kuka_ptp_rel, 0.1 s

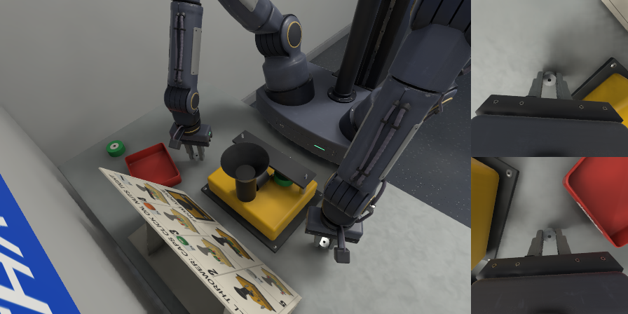R joints -2 40 -8 113 -31 30 -10, 421 -220 34, -1 0 -100, 55 -84 -1, 23. L joints -16 42 -27 119 -6 20 32, 389 222 24, 0 0 -100, 50 -86 0, 23. Torso joints 584. Base. Camera 710 280 676, -44 -48 -76, -70 71 -5

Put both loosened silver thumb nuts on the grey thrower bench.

R: PTP_REL {A1 0.35, A2 0.83, A3 -0.27, A4 -0.11, A5 -0.09, A6 -1.06, A7 0.31}
R: GRIP(0.0)
L: PTP_REL {A1 0.30, A2 0.56, A3 0.17, A4 -0.13, A5 0.08, A6 -0.47, A7 -0.05}
L: GRIP(0.0)
